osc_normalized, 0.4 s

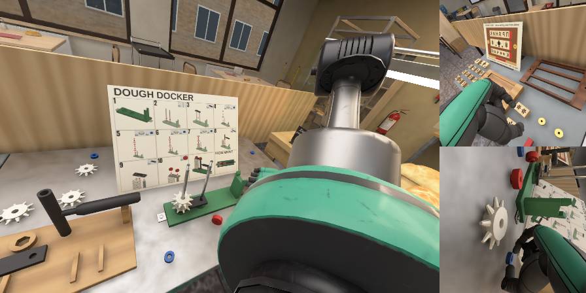R 211 -583 5, 55 -48 -68, 66 75 0, 12, tips 18 27 107, 18 65 108, 6 44 65, -10 42 58, -22 41 53. L 548 203 282, 13 -23 -97, -87 -49 0, 17, tips 15 -25 124, 15 -70 126, 6 -43 74, -10 -40 66, -21 -39 59. Base. Head -59 25. Camera 172 -79 425, 33 -77 -54, -82 -52 24

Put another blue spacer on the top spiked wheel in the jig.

[0.001, 0.000, 0.004, 0.000, 0.000, 0.000, 0.63, -0.006, -0.013, 0.000, -0.006, 0.018, 0.000, 0.000, -0.005, 0.051, 0.000, -0.007, 0.041, 0.005, -0.013, 0.031, 0.000, 0.000, 0.000, 0.000, 0.000, 0.000, 0.65, 0.000, 0.000, 0.000, 0.000, 0.000, 0.000, 0.000, 0.000, 0.000, 0.000, 0.000, 0.000, 0.000, 0.000, 0.000, 0.000, 0.000, 0.000, 0.000, 0.000]
